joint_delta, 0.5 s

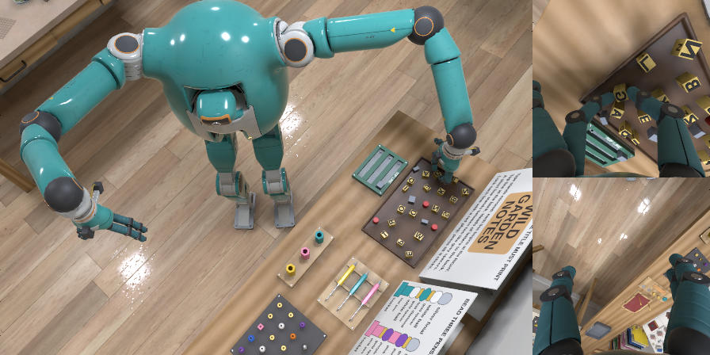R joints 98 55 -59 74 -84 110 132, 529 -228 339, 0 0 -100, 0 100 0, 126, tips 0 -75 146, 12 74 147, -12 74 147. L joints 41 106 -78 86 -64 52 -13, 254 648 33, -5 -2 -100, 99 9 -5, 60, tips 0 17 146, 12 -104 128, -12 -17 148. Torso joints 485. Base. Camera 910 274 1361, -45 -11 -89, 0 99 -12

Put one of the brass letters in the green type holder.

L500500500500500500500483t500499500i500500501m500511497 B500500500
